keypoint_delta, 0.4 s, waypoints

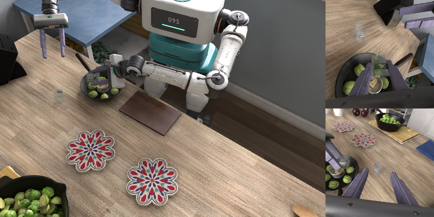R -431 820 952, 12 57 -81, -99 0 -14, 62. L -269 899 899, -74 59 33, -11 -58 81, 42. Base. Camera 978, 2 77 63, 100 -3 0

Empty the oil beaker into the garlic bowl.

R499499499502501502502502502 L522522499488457510459445513 B500500500
